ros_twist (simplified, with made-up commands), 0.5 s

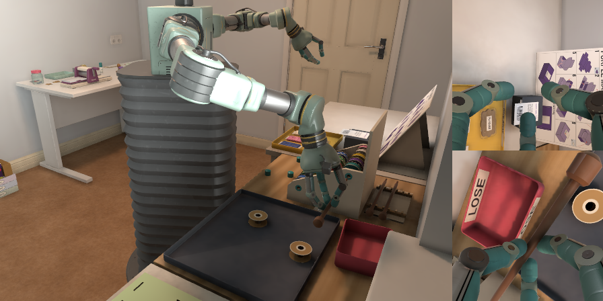R 463 -489 136, 31 -16 -94, -83 43 -35, 15, tips 0 -9 147, 15 11 147, -15 11 148. L 538 368 358, 68 18 -71, 68 18 71, 33, tips 0 25 146, 21 -12 147, -22 -12 147. Base. Camera 268 -1273 594, -7 92 -39, 100 8 1

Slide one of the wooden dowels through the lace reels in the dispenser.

right_twist: {linear: {x: 0.027, y: 0.052, z: -0.001}, angular: {x: 0.00, y: 0.00, z: 0.00}}
right_gripper: {position: 0.000}
right_thumb: {thumb_x: 0.000, thumb_y: 0.000, thumb_z: 0.000}
right_index: {index_x: 0.000, index_y: 0.000, index_z: 0.000}
right_middle: {middle_x: 0.000, middle_y: 0.000, middle_z: 0.000}
left_twist: {linear: {x: 0.000, y: 0.000, z: 0.000}, angular: {x: 0.00, y: 0.00, z: 0.00}}
left_gripper: {position: 0.033}
left_thumb: {thumb_x: 0.000, thumb_y: 0.000, thumb_z: 0.000}
left_index: {index_x: 0.000, index_y: 0.000, index_z: 0.000}
left_middle: {middle_x: 0.000, middle_y: 0.000, middle_z: 0.000}
cmd_vel: {linear: {x: 0.000, y: 0.000}, angular: {z: 0.000}}
